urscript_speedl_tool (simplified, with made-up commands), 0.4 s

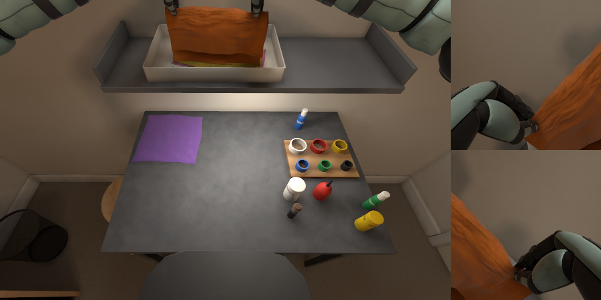R 71 209 529, 2 95 33, 6 -33 94, 0, tips 13 37 103, 18 45 105, 4 46 104. L -120 209 542, 2 95 32, -6 32 -94, 0, tips 14 -36 103, 17 -46 105, 4 -47 105. Base. Head 0 52. Camera 691, 0 82 57, 100 0 0

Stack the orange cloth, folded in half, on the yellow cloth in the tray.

right: speedl(in_tool([0.001, 0.031, 0.043, 0.01, 0.00, 0.00]), a=5)
right: rq_move(255)
right: set_thumb([0.000, 0.000, 0.000])
right: set_index([0.000, 0.000, 0.000])
right: set_middle([0.000, 0.000, 0.000])
left: speedl(in_tool([-0.003, -0.030, 0.042, -0.01, 0.00, 0.00]), a=5)
left: rq_move(254)
left: set_thumb([0.000, 0.000, 0.000])
left: set_index([0.000, 0.000, 0.000])
left: set_middle([0.000, 0.000, 0.000])
set_base([0.000, 0.000, 0.000])
set_head([0.00, 0.00])
